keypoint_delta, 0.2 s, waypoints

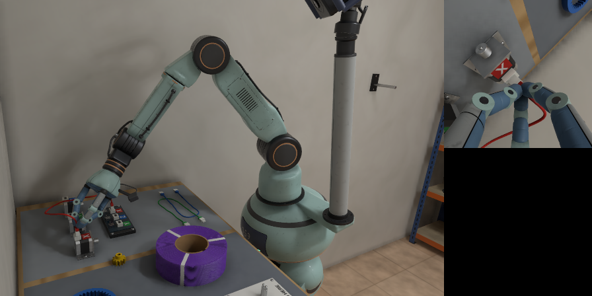R -342 467 791, -34 71 -61, -40 -70 -59, 0, tips 0 -2 147, 7 8 150, -6 8 149. Base. Camera 552, 2 29 96, 100 -6 0

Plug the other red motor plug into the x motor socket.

R499496499502503502502503502t500507496i487489492m512489493 B500500500
